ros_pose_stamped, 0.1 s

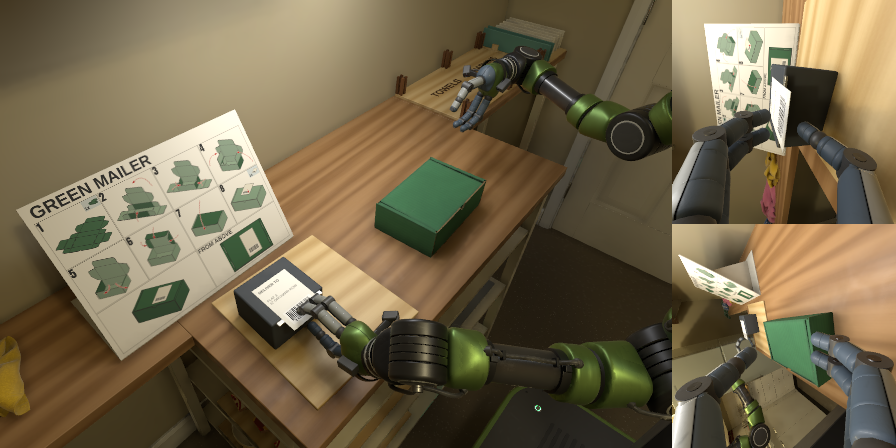R 626 -190 174, 14 82 -55, -6 -55 -83, 59, tips 0 -39 145, 12 37 146, -12 37 147. L 519 423 87, 97 -2 -24, -24 0 -97, 29, tips 0 23 145, 12 -23 147, -12 -23 146. Base. Camera 191 731 720, 49 -55 -68, -74 -67 1
right_pose: {position: {x: 0.6256, y: -0.1901, z: 0.1738}, orientation: {x: -0.879, y: 0.061, z: -0.048, w: 0.470}}
right_gripper: {position: 0.0590}
right_thumb: {thumb_x: 0.0000, thumb_y: -0.0388, thumb_z: 0.1452}
right_index: {index_x: 0.0115, index_y: 0.0373, index_z: 0.1465}
right_middle: {middle_x: -0.0115, middle_y: 0.0372, middle_z: 0.1467}
left_pose: {position: {x: 0.5188, y: 0.4234, z: 0.0866}, orientation: {x: -0.551, y: 0.563, z: -0.441, w: 0.429}}
left_gripper: {position: 0.0290}
left_thumb: {thumb_x: 0.0000, thumb_y: 0.0234, thumb_z: 0.1452}
left_index: {index_x: 0.0115, index_y: -0.0226, index_z: 0.1466}
left_middle: {middle_x: -0.0115, middle_y: -0.0227, middle_z: 0.1463}
base: {forward: 0.0000, left: 0.0000, turn_left: 0.000}

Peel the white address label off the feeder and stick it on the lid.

right_pose: {position: {x: 0.6259, y: -0.1897, z: 0.1739}, orientation: {x: -0.880, y: 0.062, z: -0.046, w: 0.469}}
right_gripper: {position: 0.0596}
right_thumb: {thumb_x: 0.0000, thumb_y: -0.0390, thumb_z: 0.1460}
right_index: {index_x: 0.0115, index_y: 0.0381, index_z: 0.1465}
right_middle: {middle_x: -0.0115, middle_y: 0.0376, middle_z: 0.1468}
left_pose: {position: {x: 0.5289, y: 0.4231, z: 0.0860}, orientation: {x: -0.552, y: 0.564, z: -0.440, w: 0.429}}
left_gripper: {position: 0.0292}
left_thumb: {thumb_x: 0.0000, thumb_y: 0.0236, thumb_z: 0.1449}
left_index: {index_x: 0.0115, index_y: -0.0230, index_z: 0.1467}
left_middle: {middle_x: -0.0115, middle_y: -0.0229, middle_z: 0.1462}
base: {forward: 0.0001, left: 0.0000, turn_left: 0.000}
